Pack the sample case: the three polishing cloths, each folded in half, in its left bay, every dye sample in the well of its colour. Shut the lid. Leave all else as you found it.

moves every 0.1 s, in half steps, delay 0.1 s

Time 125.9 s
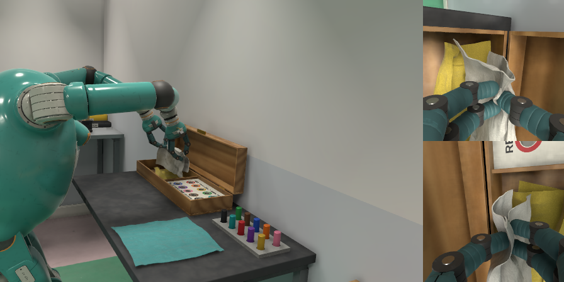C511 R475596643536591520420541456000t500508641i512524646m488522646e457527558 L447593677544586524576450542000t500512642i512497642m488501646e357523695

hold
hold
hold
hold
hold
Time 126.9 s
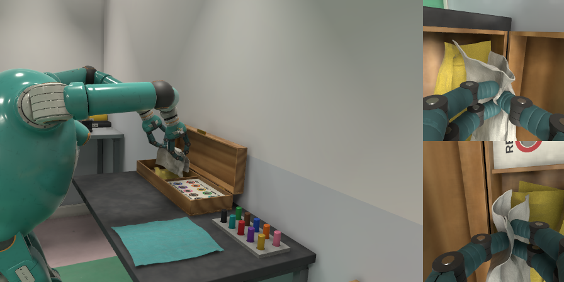C511 R475596643536591520420541456000t500508641i512524646m488522646e457527558 L447593677544586524576450542000t500512642i512497642m488501646e357523695

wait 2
R502502501 L504500501
L507500504
R504504501 L513500506501500498500
R507506504501500498500 L518500508501500496500
R509508505501500496500 L521502512504500495500
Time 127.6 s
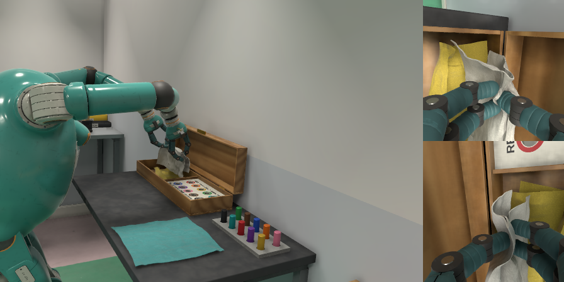C511 R476597644536591520420542456000t500509640i512524646m488523646e457528559 L450593679545586525575449542000t500512642i512497642m488501646e359523695

R509508505501500496500 L523502512504500493500
R509508505501500496500 L521502512504500493500
R511508506501500496500 L520500511502500494500
R513506506 L518502510502500494500
R511506506503500499500 L516504510504500495500
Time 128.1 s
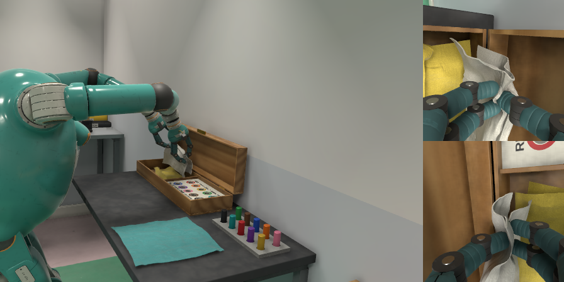C511 R479599645539590521422545457000t500508641i512524646m488522646e456530560 L456593682550582527572443540000t500512642i512497642m488501646e361525694

R510506508503500497500 L513506506504500495500
R513506506 L511510506
R511504506501500498500 L509514505
R507504504501500498500 L505516504e507502498
R506502502 L504514501
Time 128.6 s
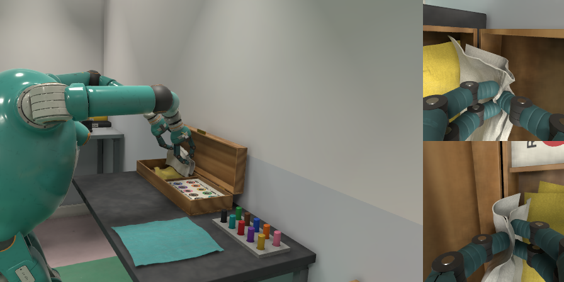C511 R481600647541588523423547457000t500508640i512524646m488523646e455531561 L458596683551581529571441539000t500512642i512497642m488501646e362527694

R504500501 L502510501
R504498501 L502504501
hold
hold
hold
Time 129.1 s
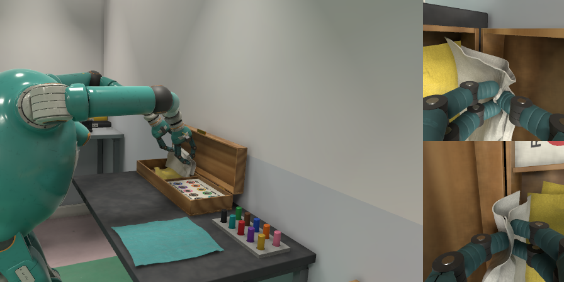C511 R482600647541588523423547457000t500508641i512524646m488522646e455531561 L459598684552581529571441539000t500512642i512497642m488501646e363528694

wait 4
L498502499
R498502499 L496504499
R496506499 L496510499497500501500
R495510496499500502500 L495512496497500503500
R493512496499500504500 L493516496499500504500
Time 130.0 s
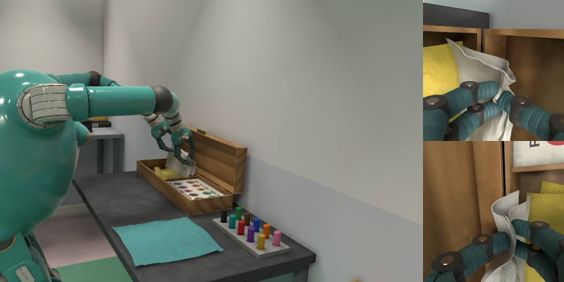C511 R481601647541588523423547457000t500508640i512524646m488522646e456532561 L458599683551581528571442540000t500512642i512497642m488501646e363528694

R491512495 L491518495498500506500
R491512495499500504500 L491520495
R493512496497500503500 L491520495497500503500
R493512496497500503500 L489520494496500505500
R491514495 L491518495498500506500
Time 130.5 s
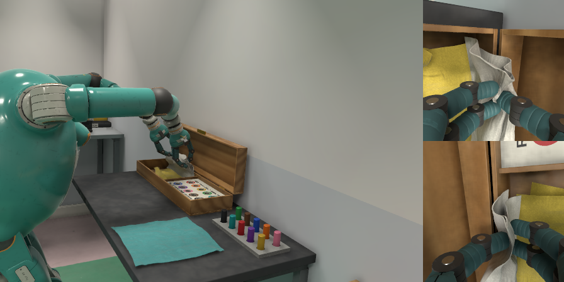C511 R479604646538590521421544456000t500508641i512524646m488522646e456533561 L456604682548584526573446541000t500512642i512497642m488501646e363530694

R491514495499500504500 L491520495498500506500
R491512495498500506500 L491520495496500505500
R491512495 L491518495496500505500
R491514495497500503500 L491518495498500506500
R491514495496500505500 L491520495498500506500
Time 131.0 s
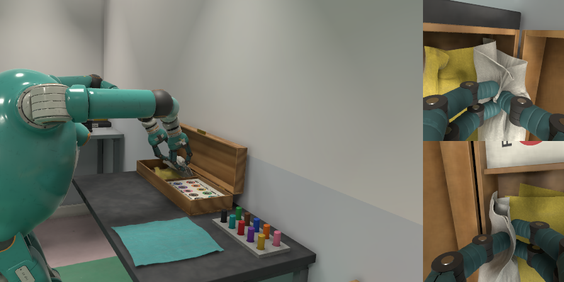C511 R477608644535591520420540456000t500509640i512524646m488523646e456535561 L453609680544587524576450542000t500512642i512497642m488501646e364532694

R491512497498500506500 L491518495496500505500
R491512497499500504500 L491518495496500507500
R491512495497500503500 L491518495496500507500
R491512495496500505500 L489520494495500509500e506500496
R491512495498500506500 L489520494495500509500e508498496
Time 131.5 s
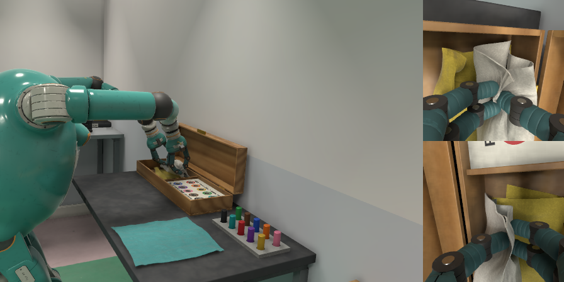C511 R474611643531593517418536455000t500508641i512524646m488522646e455537561 L451614679538590521579457544000t500512642i512497642m488501646e365534693

R491512495498500506500 L491516495495500509500
R489518494496500507500 L487518494494500511500
R491510497496500507500 L489508494494500511500
R491512495496500507500 L489506494494500511500
R491512495496500507500 L491506495495500509500
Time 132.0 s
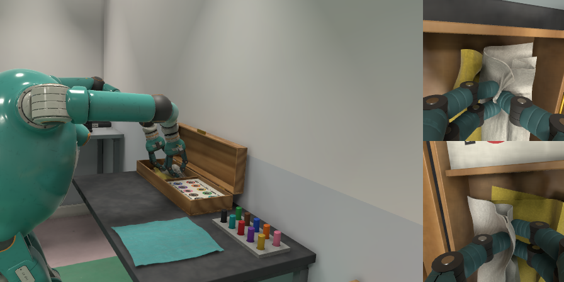C511 R471615642526596514416529454000t500509640i512524646m488523646e455539561 L447618677530594516582466546000t500512642i512497642m488501646e366534692

R491510495497500508500 L491504495497500509500
R491508495497500508500 L489504494496500511500
R491506495496500507500 L489502494494500511500
R489506494496500507500 L489502494494500511500
R489504494496500507500 L489502494494500511500
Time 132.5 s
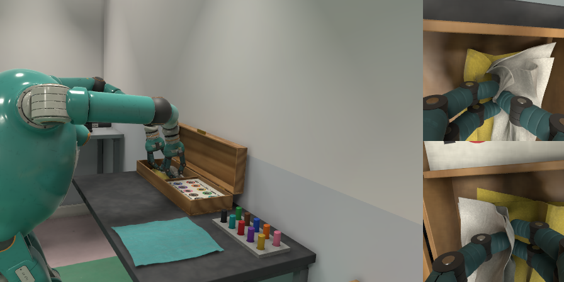C511 R469617640519598511415522453000t500508640i512524646m488522646e455541562 L445619676521597511585476547000t500512642i512497642m488501646e368534692

R489504494496500507500 L491502495495500509500
R489502494496500507500 L489500496495500509500
R491502495497500508500 L487500494494500511500
R491502495497500508500 L489500494494500511500
R491502495496500507500 L489500494495500509500
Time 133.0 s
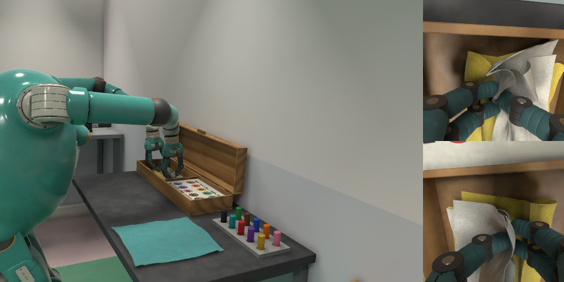C511 R466618638512599507413514452000t500509640i512524646m488523646e455542562 L441620674512599506587487548000t500512642i512497642m488501646e369534691

R489502494495500509500 L489500494495500509500
R489502494495500509500 L489500496494500511500
R491502495496500507500 L489500494494500511500
R491500495496500507500 L489500494494500511500
R491500495496500507500 L489500494495500509500
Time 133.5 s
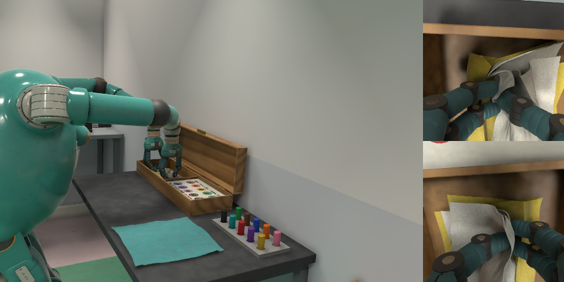C511 R463619637505600503412506452000t500508640i512524646m488523646e454543563 L438619672503600501587497549000t500512642i512497642m488501646e370535691

R491500495498500506500 L489500494495500509500
R491500495498500506500 L491500495497500508500
R495500496 L495500496498500506500
R496500499497500503500 L496500499499500504500
hold
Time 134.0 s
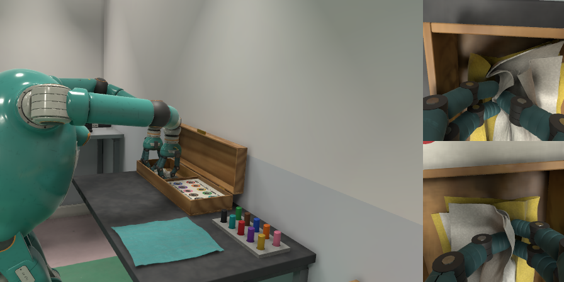C511 R461619636501600501412501452000t500509640i512524646m488523646e454544563 L436619671496600498587505549000t500512642i512497642m488501646e371535690

R500500500
hold
hold
hold
R502498501501500498500 L502498501501500498500
R504492501 L503492503501500496500
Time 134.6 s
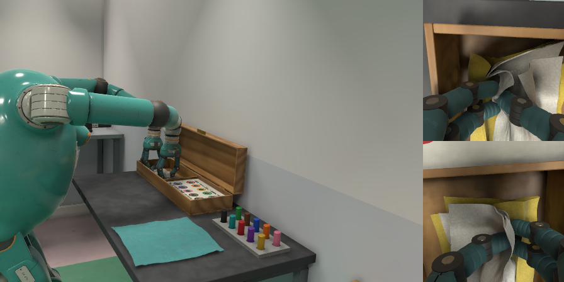C511 R461619636500600500412500452000t500508640i512524646m488523646e454543563 L436619671496600498587505549000t500512642i512497642m488501646e371535690

R505486504503500497500 L505486504502500494500
R507482504504500495500 L507480504505500491500
R511478506504500493500 L511476506506500489500
R515472507504500493500 L511472506506500487500
R513470506504500493500 L511470506507500485500
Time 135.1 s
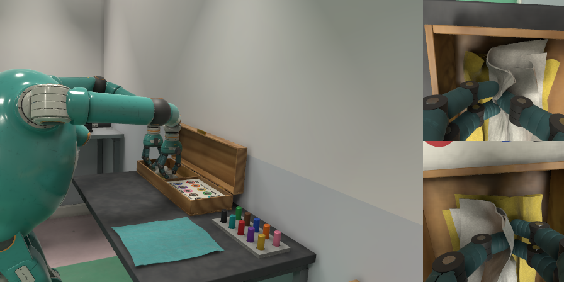C511 R463614637505600503412506452000t500508640i512524646m488523646e455540562 L438614672503600502587496549000t500512642i512497642m488501646e368532692

R512472508503500492500 L513468506507500485500
R512472508503500492500 L513468506506500487500
R514470509504500493500 L513470506505500491500
R515470507504500493500 L515470507504500493500
R516470508504500495500 L518468510505500491500e499480497
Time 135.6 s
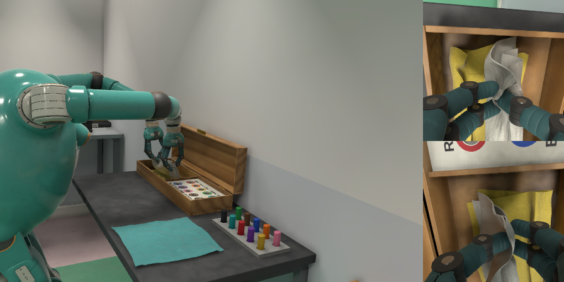C511 R467606639511599506413513452000t500509640i512525646m488523646e455535562 L441606674514599507586484548000t500512642i512497642m488501646e365527692

R515470507504500495500 L516468510505500491500
R512470508503500492500 L515470507504500493500
R509474505503500492500 L513472506504500493500
R507470504504500495500 L511468506504500493500
R504468501504500495500 L507468504504500493500
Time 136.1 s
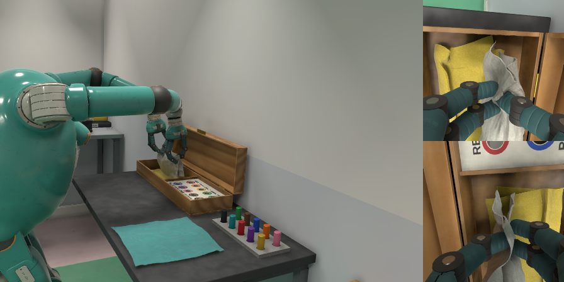C511 R470598641517598509414520453000t500508640i512524646m488522646e455530561 L446598676521597512585475547000t500512642i512497642m488501646e364523692

R498468499502500494500 L502468501503500492500
R493466496501500496500 L496468499503500492500
R487464494501500496500 L491466495504500493500
R484466490501500496500 L485464493504500495500
R484468490503500497500 L482462490504500495500
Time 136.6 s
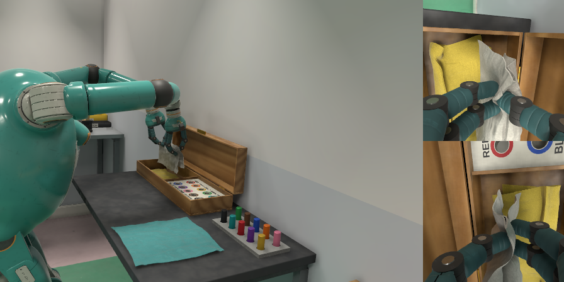C511 R469589640521597511415524453000t500509640i512524646m488523646e456524559 L445588676528595515583468546000t500512642i512497642m488501646e360519693

R482474490503500497500 L480468489502500494500
R481482487501500496500 L479476488502500494500
R479490488501500496500 L478484490504500495500
R477496488 L479492488504500495500
R475500485501500498500 L475498485501500496500
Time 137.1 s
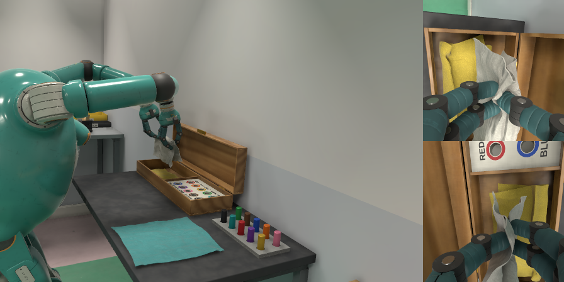C511 R464584637525596514416528454000t500508640i512524646m488522646e458520555 L440581673533593518581463545000t500512642i512497642m488501646e354516695

R474502485501500498500 L472500484501500496500e480492504
R470500483501500498500 L468500483501500496500e478490503
R467500480501500498500 L466500482501500496500
R465500480501500498500 L464500481501500496500
R464502481501500498500 L464502481503500497500
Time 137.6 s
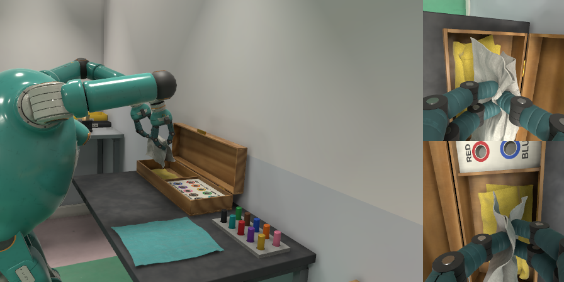C511 R456584633527595515417530454000t500508640i512524646m488523646e459518552 L432581668536591520579459545000t500512642i512497642m488501646e348514696

R466500482501500498500e500486494 L464502481503500497500
R468500481501500498500 L464500481
R470500483501500498500 L466500482501500498500
R472502484501500498500 L468502483501500496500
R475502485501500498500 L472502484501500496500
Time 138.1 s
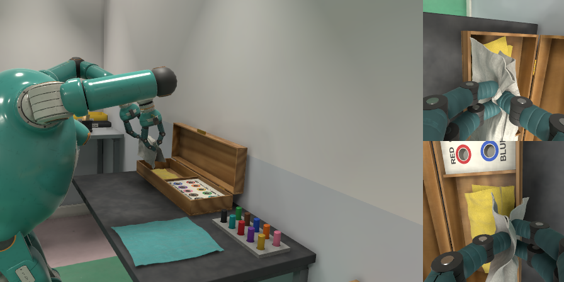C511 R447584628529594516417533454000t500508640i512524646m488522646e459516551 L422581663539589522578455544000t500512642i512497642m488501646e342514697

R479502488501500498500 L477500488501500496500
R482504490501500498500 L480502489
R485510493 L484508492
R489518494 L487516494
R489526494 L489526494e504506501
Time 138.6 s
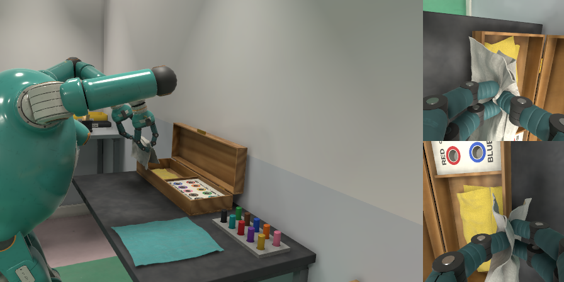C511 R442585625530594517418534455000t500508641i512524646m488522646e459516551 L417583660541588522577453543000t500512642i512497642m488501646e340515697

R491532495 L490534492e508510503
R491538495 L489538494e508516503
R491538495 L491540495
R491538495 L491538495
R492540493 L489540494
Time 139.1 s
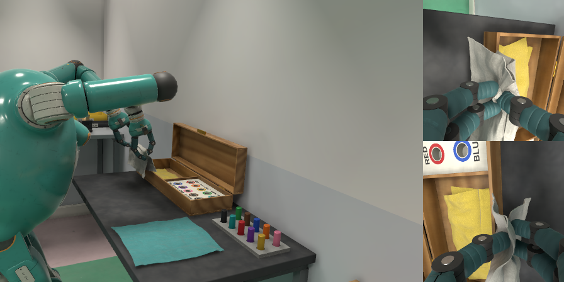C511 R439595624530594517418534455000t500509640i512524646m488523646e459522552 L414592659541588522577453543000t500512642i512497642m488501646e342519698

R489534494 L487536494
R487532494499500502500 L488532492499500504500
R485530493497500503500 L486530491496500507500
R486528491496500505500 L485530493495500509500
R486526491498500506500 L484528492495500509500
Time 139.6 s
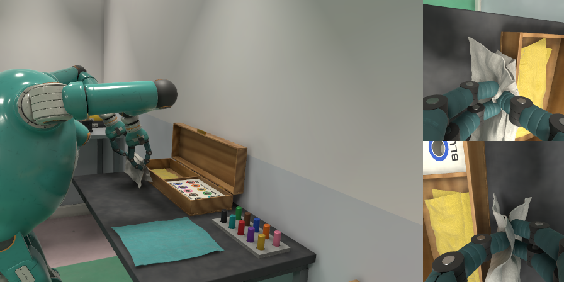C511 R436604622528595515417532454000t500508641i512524646m488522646e459527554 L411602657538590521579457544000t500512642i512497642m488501646e344524699

R484526492498500506500e499510504 L484528492495500509500e506506500
R482526492496500505500 L482528490495500509500
R482526490496500505500 L482526490495500509500
R482524490498500506500 L480526489495500509500
R480522489498500506500 L482524490495500509500
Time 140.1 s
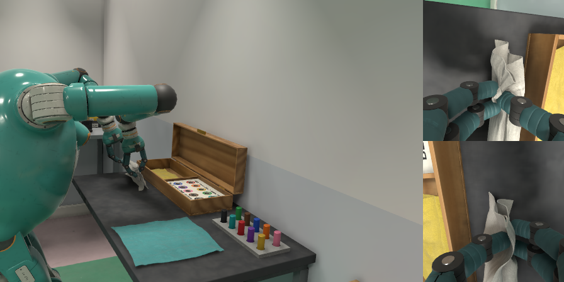C511 R431611619523596513416527453000t500509640i512524646m488523646e459531555 L406609654530594516582466546000t500512642i512497642m488501646e345527699

R480522489496500507500 L480524489495500509500
R479522488495500509500 L480524489494500511500
R479520488495500509500 L479524488494500511500
R477518486495500509500 L477522488494500511500
R477518486495500509500 L477520488494502511500
